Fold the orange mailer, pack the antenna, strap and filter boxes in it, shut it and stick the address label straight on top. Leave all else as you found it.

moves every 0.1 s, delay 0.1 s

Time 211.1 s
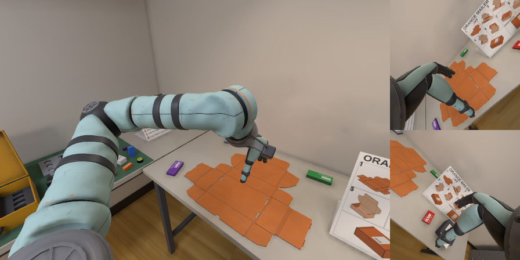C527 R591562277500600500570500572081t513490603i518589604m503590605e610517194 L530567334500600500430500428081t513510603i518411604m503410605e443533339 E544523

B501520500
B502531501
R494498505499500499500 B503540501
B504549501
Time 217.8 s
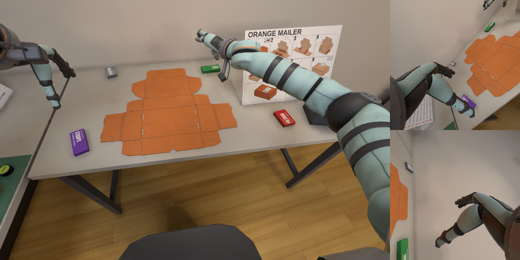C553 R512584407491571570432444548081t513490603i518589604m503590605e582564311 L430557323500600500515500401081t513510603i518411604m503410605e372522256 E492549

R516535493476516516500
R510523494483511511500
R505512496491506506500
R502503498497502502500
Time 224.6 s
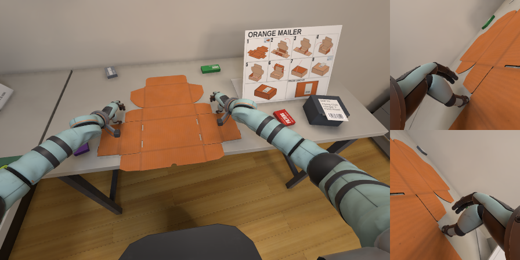C553 R522635385484591539463458583043t513512605i518568605m504568605e584596289 L423635370505591542490542410044t514489605i518432605m504433605e390589263 E492549

R504502471t500490500e513512478 L504500471
R505502471500501500500e512511478 L505500471
R504501473t500490500 L504499474
R502496486 L502494487t499504500
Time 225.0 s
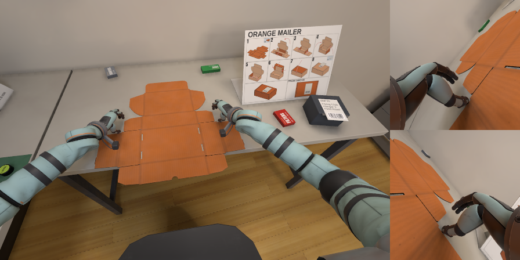C553 R524635374484591539464458583043t513512605i518568605m504568605e588600283 L424635360505591542490542410045t513490605i518432605m504433605e387592255 E492549

R501489501t500490499 L500487501
R500479508t500495499 L499478507t500498500
R499473507t500505500 L499474507t500496500
R499480503t500508500 L500480503t500496500
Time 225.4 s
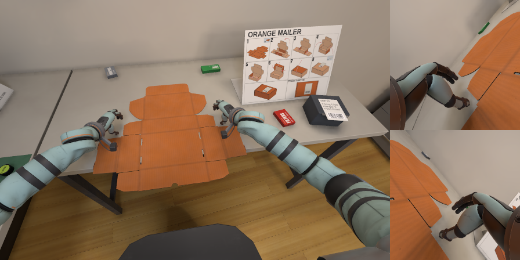C553 R524631373484591539464458583053t513502604i518568605m504568605e590599282 L424630358505591542490542410048t512493605i518432605m504433605e385590254 E492549

Lt500497500
Rt500504500
hold
hold
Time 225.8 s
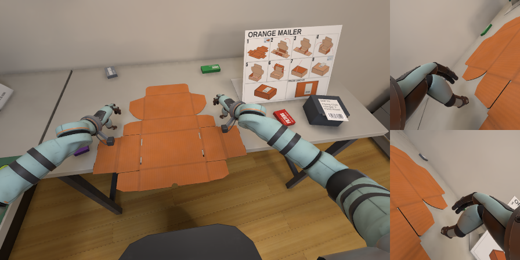C553 R524626374484591539464458583045t513510604i518568605m504568605e590597284 L424625359505591542490542410044t513489605i518432605m504433605e384587255 E492549

hold
R501499500 L500499500
L500499501
hold
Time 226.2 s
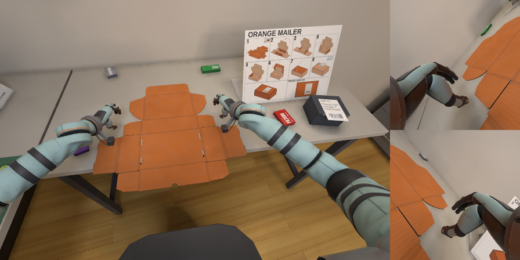C553 R524626374484591539464458583045t513510604i518568605m504568605e590597284 L424625359505591542490542410044t513489605i518432605m504433605e384587255 E492549

hold
hold
B500502500
B501507500
B501510500
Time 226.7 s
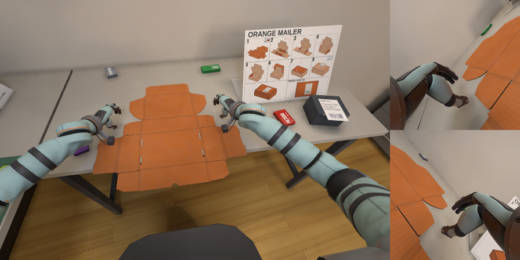C553 R524626374484591539464458583045t513510604i518568605m504568605e590597284 L424625359505591542490542410044t513489605i518432605m504433605e384587255 E492549

hold
hold
hold
hold
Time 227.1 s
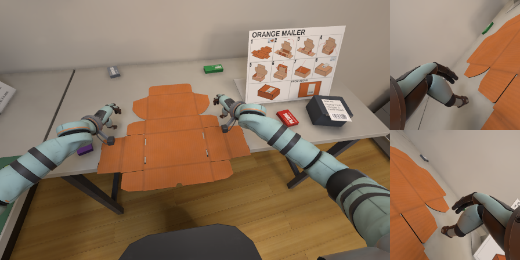C553 R525626374484591539464458583045t513510604i518568605m504568605e592597284 L425626359505591542490542410044t513489605i518432605m504433605e386587255 E492549

R502499500
hold
hold
hold
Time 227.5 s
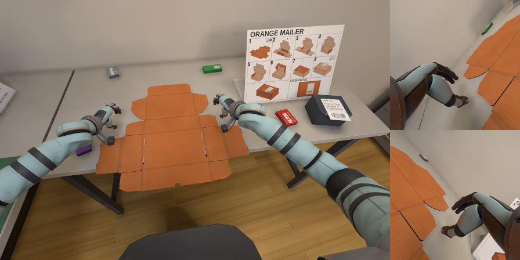C553 R524626374484591539464458583045t513510604i518568605m504568605e590597284 L424625359505591542490542410044t513489605i518432605m504433605e384587255 E492549

hold
hold
R503499500496499505500t500503500i500497500m500497500 L518500485500504500500t500497500i500503500m500503500
R505500501493498510500t500505500i500495500m500495500 L535501471500509500500t500495500i500505500m500505500
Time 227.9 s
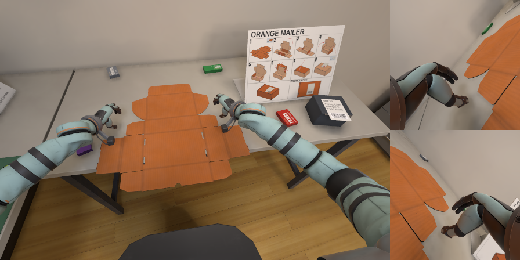C553 R524626374484591539464458583045t513510604i518568605m504568605e590597284 L424625359505591542490542410044t513489605i518432605m504433605e384587255 E492549

R506499501492497513500i500495500m500495500 L542501466501510500500t500495500i500505500
R506499501492497513500t499504500i500495500m500495500 L542502466501510500500t500495500i500505500m500505500
R505499501491498513500t499504500i500495500m500495500 L542503467500511500500t500496500i500505500m500505500
R505500501491498512500t500504500i500495500m500495500 L542503467500511499500t500496500i500505500m500505500
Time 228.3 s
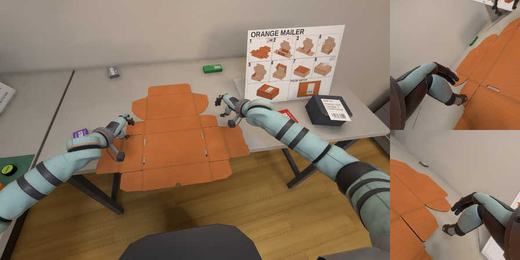C553 R525627375467590527468462587035t513515604i518562605m504562605e595592286 L441627346510590542478543413034t513484605i518438605m504438605e385592249 E492549

R505500501492497512500t500504500i500495500m500495500 L541503466500511499500t500496500i500506500m500505500
R505500500492497512500t500504500i500495500m500495500 L541502466500510500500t500495500i500506500m500505500e506509495
R505501500491497512500t500504500i500495500m500495500 L541502466500510500500t500495500i500506500m500505500
R506501501491498512500t500504500i500495500m500495500 L541502467500511499500t500495500i500506500m500505500
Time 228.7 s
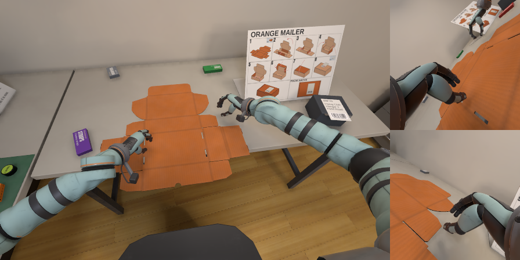C553 R527627375450585514471468590024t513520604i518556605m504556605e599583291 L459628332517590540464543417023t513480605i518445606m504444605e388597245 E492549

R506500502491499512500t500505500i500495500m500495500 L541502467500511499500t500495500i500506500m500505500
R504501501491497512500t500505500i500495500m500495500 L540503467500510500500t500495500i500506500m500505500
R502502500491496513500t500505500i500495500m500495500 L533507472500509500500t500495500i500506500m500505500
R502504500491497512500t500505500i500495500m500495500 L524513480500507500500t500495500i500506500m500505500
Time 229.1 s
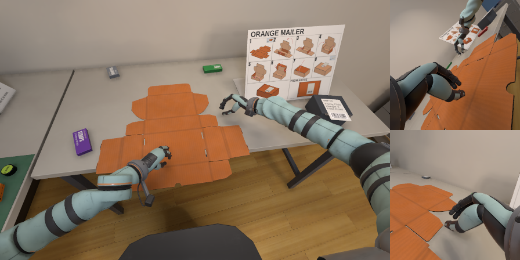C553 R529628376435576501473475593013t513525605i518550605m504550605e598583292 L477630317523590537452544424010t513474605i518452606m504450605e394603243 E492549

R501506500491496511500t500505500i500495500m500495500 L512518490t500495500i500505500m500505500
R499509499490495510500t500505500i500494500m500495500 L503520497t499494500m500505500
R497514499490494508500t500505500 L500518500t499494500
R495516498490493506500t500505500 L499514502t500497499i500503499m500501499
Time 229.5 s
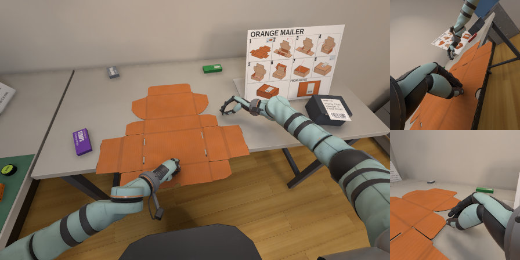C553 R529631375423563486470484594001t513530605i518545606m504544606e589589293 L484637312525590536447544427000t513468605i518457606m504456605e398607240 E492549

R496510498t500505500 L499507502t501487495i499509497m500504498
R498503499498499500500t500507498i499494498m500497499 Lt503478489i498515493m500508496
R500499499t501515494i499489496m500495497 Lt504473486i498519491m501509496
R501498499500500500500t501507497i500495498m500498499 Lt505473484i497520489m501509495
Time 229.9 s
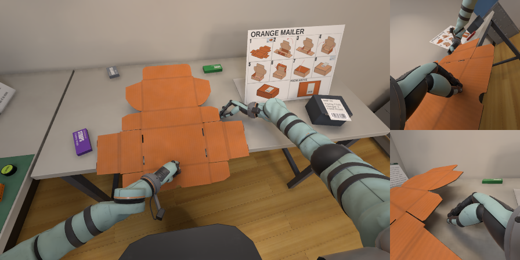C553 R528636375421557476465491593000t513534605i518543606m504542605e581590296 L484641313525590536447544427000t512463604i518458605m503459604e399607240 E492549

R500498499t501502499i500498499m500500499 Lt505475486
Rt501502499
hold
Rm500499500 Lt505476486
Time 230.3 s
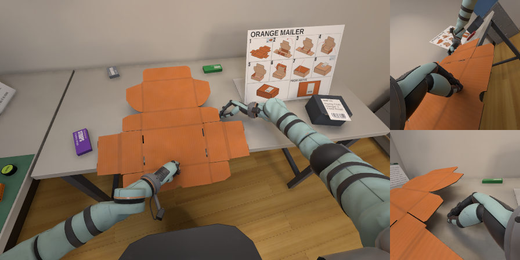C553 R528636375421556476465491593000t512535604i518542605m503541604e581590297 L484641313525590536447544427000t511460603i518462604m504460604e399607240 E492549

Lt505479488i498514492m500507496
R499497498 Lt503487493i499509496m499504498
Lt501495497i500504499m499501500
R500498499 Lt501503500i503499501m499498502
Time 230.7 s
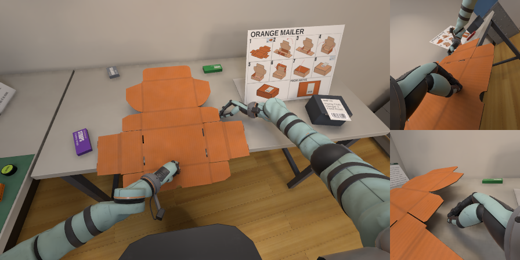C553 R527636375421556476465491593000t512535604i518542605m503541605e581590297 L484641313525590536447544427000t509461602i515459605m503460604e399607240 E492549

hold
hold
Lt500500499
R495498498 Li500499500
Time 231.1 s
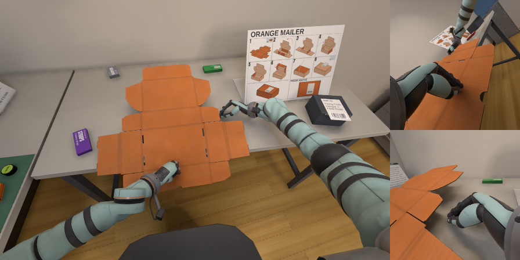C553 R528636375421557476465491593000t512535604i518542605m503541605e581590297 L484641313525590536447544427000t511464603i519460605m503460605e399607240 E492549

R486499496
R480500495 Lm499497501
R478500495
R483499497e495499503 L499496500i501498501
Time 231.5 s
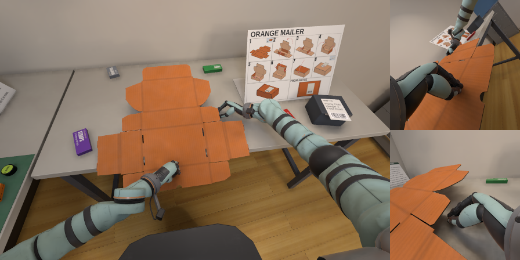C553 R521636374421557476465491593000t512535604i518542605m503541605e581591296 L484641313525590536447544427000t511464602i519461605m502460604e399607240 E492549

R493498500 L499490500
R500498502 L499486499500501499500
R501499502 L499485498m500499501e493494507
R501498501 L498484507e493490515
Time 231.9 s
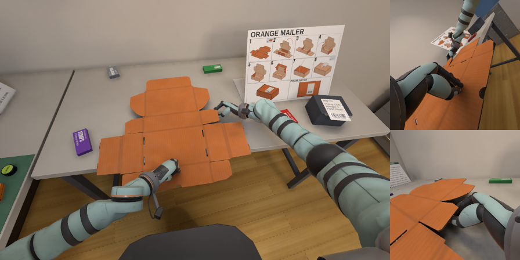C553 R519637374421556476465491593000t512535604i518542605m503541605e579590297 L483636313526590535447544427000t511464602i520459605m502458605e397606241 E492549

L495483523500502500500t500495498i499503499m501502499
L491485535500504500500t502485493i498511495m501506497
L489492541500506500500t503482491i498513494m501507496
L489497539500506500500t501491497i498504498m501504498
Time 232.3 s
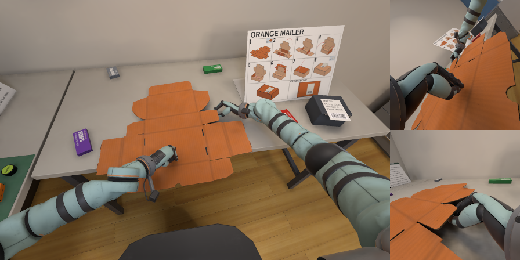C553 R519637374421556476465491593000t512535604i518542605m503541605e579590298 L481632324527590534444544430000t511459600i520463604m502459605e394600251 E492549

L490501531500504500500t500503502i500497501m501500500
L493506520500502500500t500507503i503496502m501500500
L497511507i502497501
L500514500501501500500i501498501
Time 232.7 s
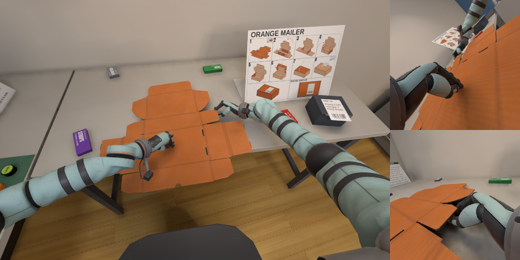C553 R519637374421556476465491593000t512535604i518542605m503541605e579590297 L477634336529590532440544433000t511458600i519460605m502458605e392590263 E492549

L500516499
L500513499500500500500t498506501i501498501m501501500
L499508498
hold
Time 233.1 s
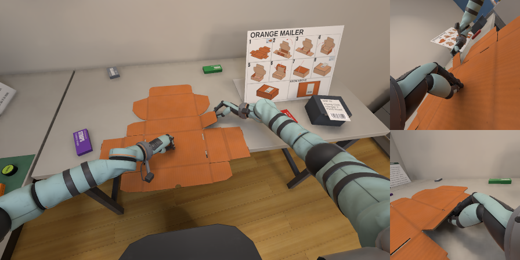C553 R519637375421557476465491593000t512535604i518542605m503541605e579591298 L477638337530589534440545434000t512458599i520460605m502457605e394593263 E492549

Lm501502500
hold
Li501498501
R499497499501499499500
R494489497504495497500 Lt497506502
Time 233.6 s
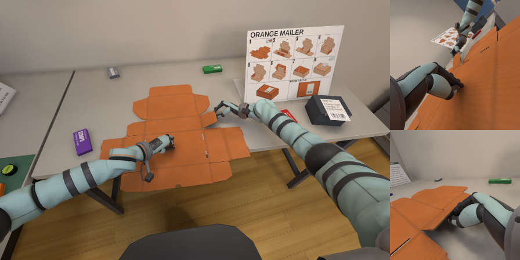C553 R519637375421557476465491593000t512535604i518542605m503541605e578590298 L477638337530589534440545434000t512458599i521460605m503457604e394593263 E492549

R489481495508490495500
R485480493510488494500
R483483494511488495500 Lt497506501
R483487495511488495500
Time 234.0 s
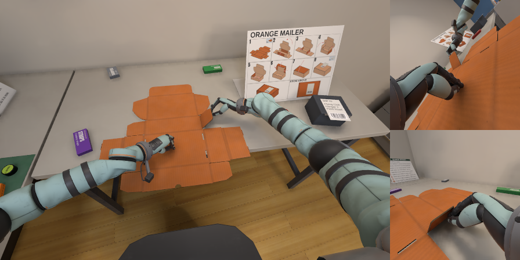C553 R515631373428564473453484587000t512535604i518542605m503541605e580588299 L477638337530589534440545434000t512459599i521460605m503457604e394593263 E492549

R482490496510487494500 Li501497501
R482494497509487494500t500503499
R482496497509488494500 Lt497506502
R482499497510488494500
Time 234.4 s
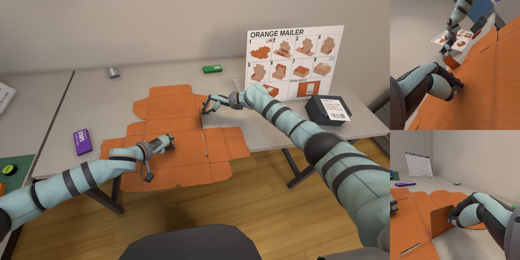C553 R508628371440574471436477573000t512535604i518542605m503541605e576585303 L477638337530589534440545434000t512460598i521459605m503457604e394593263 E492549

R483501497510488493500 Lt497503501
R483503497510488493500 Lt498497499i499503499m500504499
R484505497510488494500 Lt501486495i498511496m501508497
R486506498510488495500 Lt503477489i496518492m501512495
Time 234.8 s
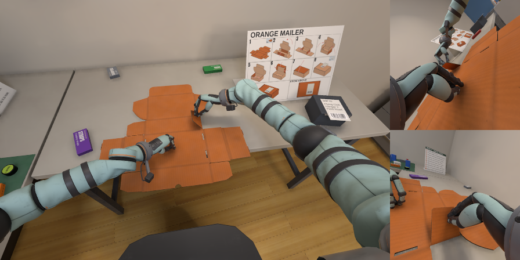C553 R501629370453584473422474556000t512535604i518542605m503541605e569583306 L477638337530589534440545434000t510463600i521458606m503457605e394593263 E492549

R488508498511488495500 Lt504478489i495515492
R489509497511488495500 Lt503480489
R490509496511488495500 Lt505479489i500513492
R491505491509489496500 Li500513492
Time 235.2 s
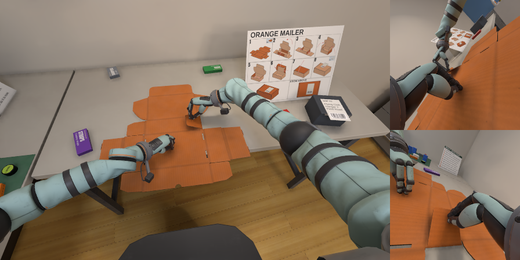C553 R496633369464591479411473536000t512535604i518542605m503540604e561582308 L478638337530589533440545434000t509458600i516464603m505455606e394593263 E492549

R492500485507491496500
R497496478507494496500e527506494 Lt505483491i501512494m499512494
R501492472507496497500 Lt504490495i500507497m498510496
R505491468507498498500 Lt502497499i502501500m498507498
